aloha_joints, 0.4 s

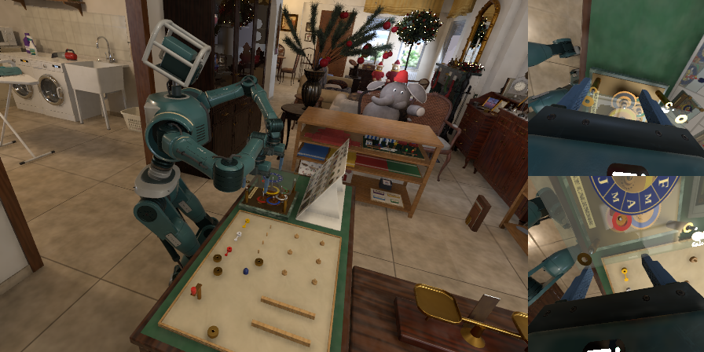R joints 87 51 -88 124 -92 92 6, 364 -178 127, 0 -2 -100, 93 -38 0, 87. L joints 112 12 -120 93 -69 68 138, 451 34 126, 1 4 -100, 93 -38 -1, 87. Torso joints 368. Base. Camera 281 -1164 714, 10 88 -47, 99 -7 9
[1.963, 0.216, -2.095, 1.626, -1.202, 1.183, 2.417, 0.79, 1.511, 0.884, -1.531, 2.172, -1.607, 1.609, 0.103, 0.79, 0.368, 0.000, 0.000, 0.000]

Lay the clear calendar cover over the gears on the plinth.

[1.935, 0.205, -2.096, 1.626, -1.205, 1.133, 2.464, 0.78, 1.480, 0.870, -1.539, 2.171, -1.649, 1.555, 0.090, 0.79, 0.368, 0.000, 0.000, 0.000]
